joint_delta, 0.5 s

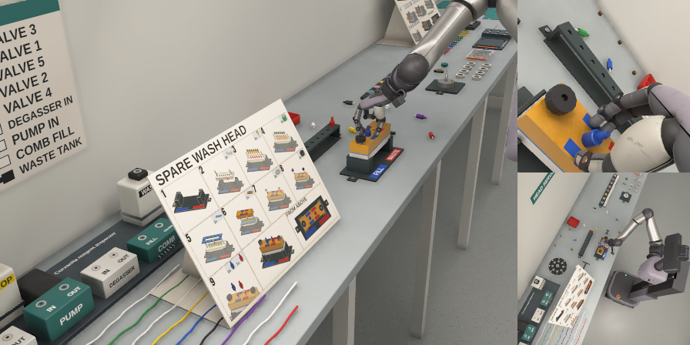R joints 131 39 41 126 59 53 -84, 475 -90 99, 2 -2 -100, 100 1 2, 26, tips 13 20 104, 20 59 105, 5 59 105, -8 34 54. Torso joints 771. Base. Camera -45 1241 711, 49 -75 -45, -85 -52 -5

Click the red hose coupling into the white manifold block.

R533507504494549497459501t500500500i500500500m499501500r500500502 B500500500
